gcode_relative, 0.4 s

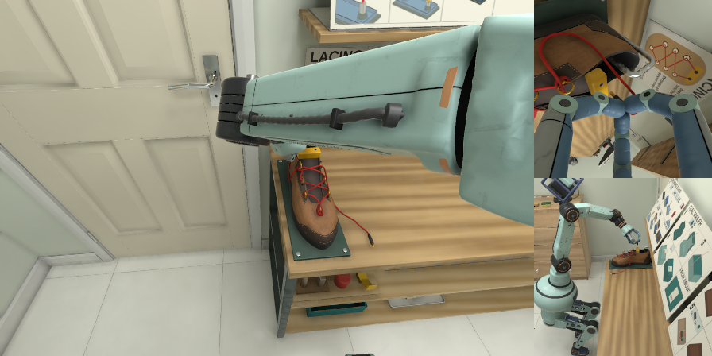R 521 85 989, 62 -49 -62, 49 -38 79, 1, tips 0 -6 130, 9 4 134, -9 4 134. Base. Head -5 46. Camera 91 203 1305, 70 -6 -72, -8 -100 0

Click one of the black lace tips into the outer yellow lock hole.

G91 G1 X-0.5 Y-1.5 Z-0.5 A-0.3 B-0.2 C-0.1 S0.0
